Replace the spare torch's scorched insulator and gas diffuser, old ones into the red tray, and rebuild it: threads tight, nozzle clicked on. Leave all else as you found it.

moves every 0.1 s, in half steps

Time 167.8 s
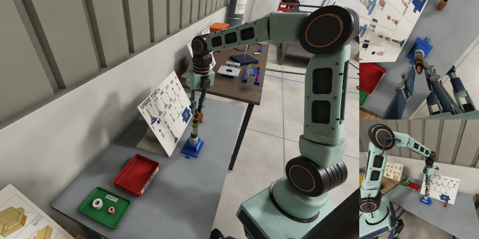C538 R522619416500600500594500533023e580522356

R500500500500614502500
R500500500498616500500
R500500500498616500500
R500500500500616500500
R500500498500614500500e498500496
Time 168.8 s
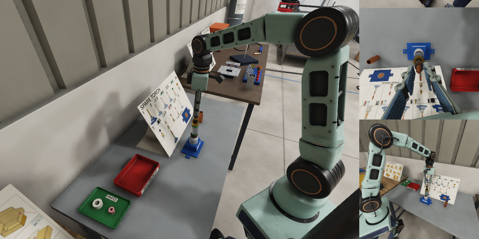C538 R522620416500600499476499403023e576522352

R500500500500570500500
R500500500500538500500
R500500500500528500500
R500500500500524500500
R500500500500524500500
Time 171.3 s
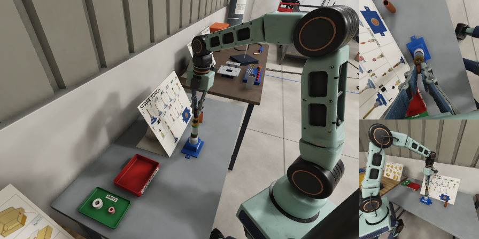C538 R522620416500600499591499458011e575521351

R500498502502384502500
R500498502502386502500
R498498502502384500500
R498498502502384500500
R498498502500386502500
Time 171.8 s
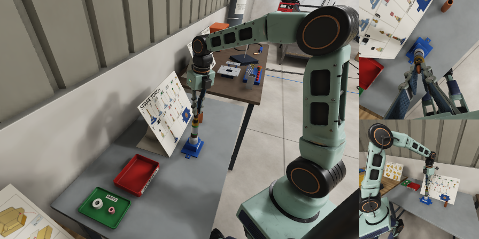C538 R522620416500600499580500560011e577521353

R498498502502386500500
R496498502502386500500
R496498502500384502500
R496498502500384502500
R496498500502386502500
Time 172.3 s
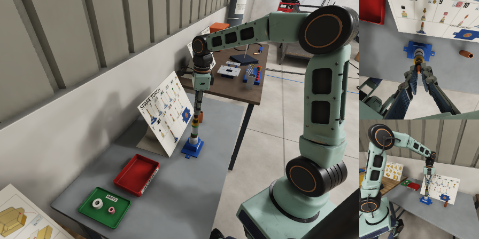C538 R522619416501600499485501599011e579522355

R496498500502384502500
R496498500500384500500
R496498500500384500500
R496498498500384502500
R498498498500386502500
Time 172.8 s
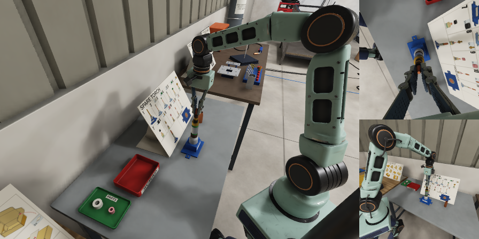C538 R522619416500600500406501534011e582522357

R498498498500384500500
R498498498500384500500
R498498498500390502500
R500498498500420502500
R500498498500450500500
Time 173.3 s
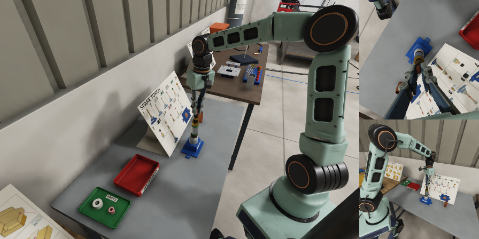C538 R522619416500600500415500447011e584522360

R500498498500462500500
R500500498500466500500e510504510
R502500498500468500500e529512533
R502500498498468500500e546522556
R502500498498470500500e551526560
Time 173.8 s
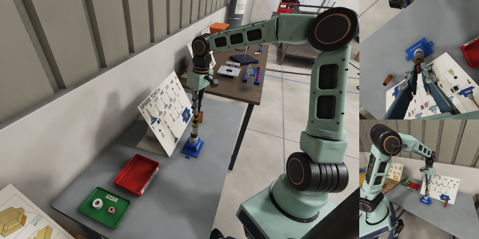C538 R522619416500600500437500423011e590525366

R502498500500482500500
Re513508515
hold
hold
R502498500500502500513
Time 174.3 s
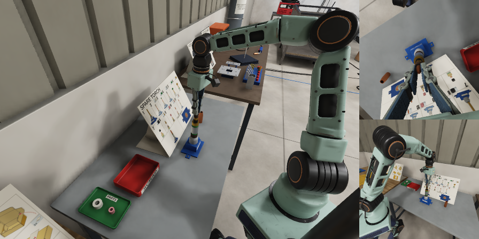C538 R522619416500600500441500420011e595527371

hold
hold
hold
R500502500500510500500
R500502500500552500500e500502502
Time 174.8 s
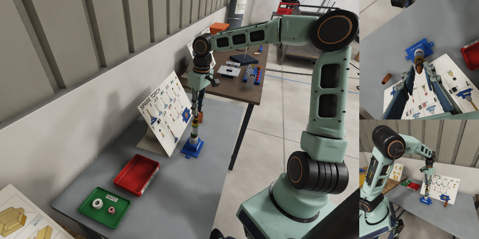C538 R522619416500600500434500425024e594527371

R500500498500594500500
R500500500498612500500
R498498498500614500500
R498500500500616500500
R500500500500614500500
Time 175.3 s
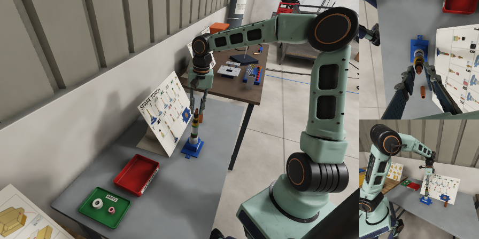C538 R522619416500600500402500519024e590525366

R500498500500614500500
R500498500500614500500
R500500500500614500500
R500500500500616500500
R500500500500614500500
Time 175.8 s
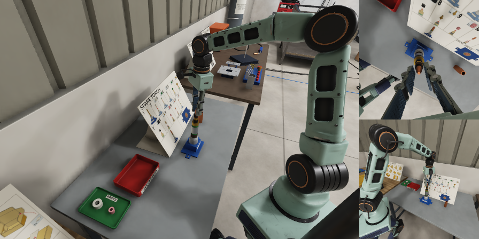C538 R522619416500600500470501595024e585523361

R500500500500616500500
R500500500500614500500
R500500500500616500500
R498500500500614502500
R500500500500614500500
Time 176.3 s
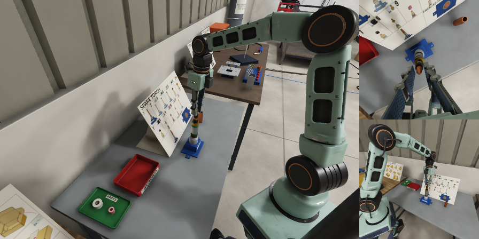C538 R522619416500600500569500572024e582522357

R500500500500614500500
R500500500500616500500
R500500498500616500500
R500500500500614500500
R500500500500614502500
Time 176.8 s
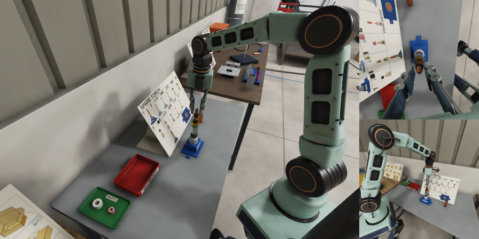C538 R522619416500600500596500473024e579522355

R500498500498614502500
R500498500498616500500
R500500500500616500500
R500502500500616500500
R500500500500614500500
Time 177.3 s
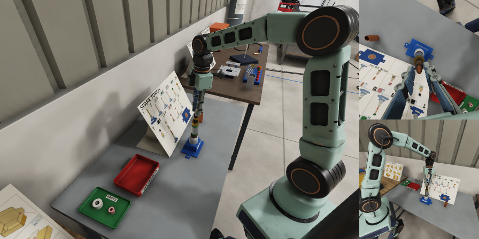C538 R522619416500600500521500402024e577521353

R500500500500614500500
R500500498500606500500
R500500500500574500500
R500500500500540500500
R500500500500526500500
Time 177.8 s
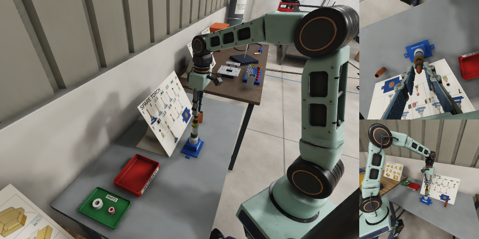C538 R522619416500600500455500411024e575521351

R500500500500524500500
R498500500500524500500
R500500500500524500500
R500500500500524500500
R500500500498524500500
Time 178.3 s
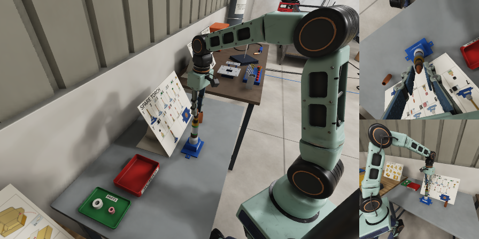C538 R522619416500600500434500425024e575521351

R500502500498524500476e481500487
R500500500500516500500
hold
hold
hold
